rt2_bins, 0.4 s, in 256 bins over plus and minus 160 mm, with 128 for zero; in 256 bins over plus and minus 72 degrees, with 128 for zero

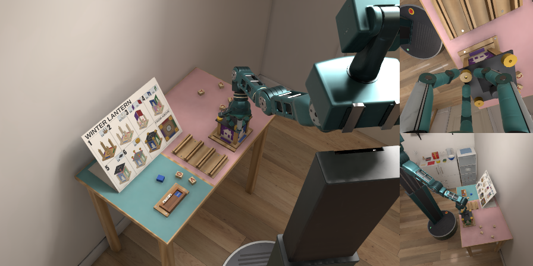R 501 140 145, 1 0 -100, 100 -10 1, 33, tips 0 -24 153, 22 13 153, -22 12 153. Base. Camera -589 433 1469, 62 -7 -78, -10 -99 1

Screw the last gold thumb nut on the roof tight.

0 128 128 128 128 129 216 198 128 128 128 128 128 128 128 128 128 128 128 128
